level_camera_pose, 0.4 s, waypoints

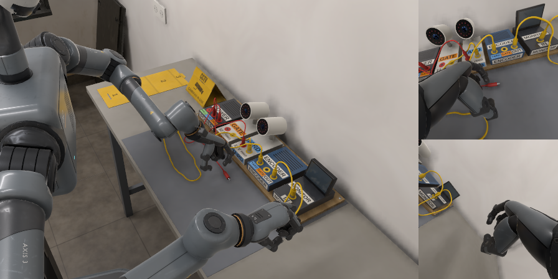R 181 718 515, 59 81 2, 67 -50 55, 13, tips 17 26 108, 26 66 109, 6 44 75, -13 40 67. L 37 882 885, 9 91 -41, -75 -20 -63, 25, tips 17 -17 108, 26 -74 109, 6 -44 75, -13 -40 67. Base. Camera 927, 1 65 76, 100 -1 0
R545679379559581502567450555013t500500500i500500500m500500500r500500500 L509720471509591459425480437025t500500500i500500500m500500500r500500500 B500500500

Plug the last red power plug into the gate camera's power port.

Ri500501500r500500501 L513723473518591463423489437016t500493500i500507500
